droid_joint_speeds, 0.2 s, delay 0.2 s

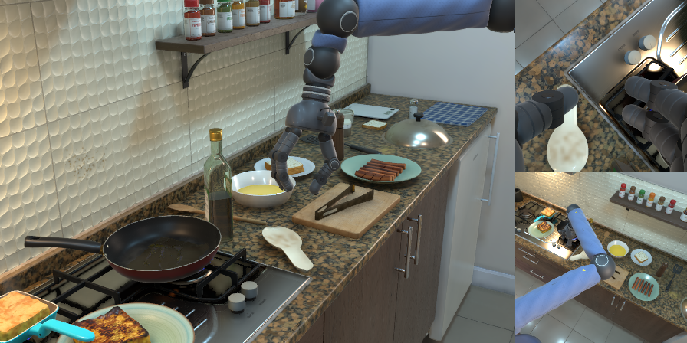R joints 101 45 -98 92 -71 18 103, 857 -221 1129, 6 34 -94, 77 58 26, 44, tips 0 -34 176, 15 32 179, -15 33 178. Torso joints 793. Base. Camera 491 946 1620, 35 -87 -36, -93 -37 -1

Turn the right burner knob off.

[0.26, -0.33, -0.41, -0.06, 0.09, 0.04, -0.48, 0.71, 0.000, 0.000, 0.000, 0.000, 0.000, 0.000, 0.000, 0.000, 0.000, 0.002, 0.000, 0.000, 0.00]
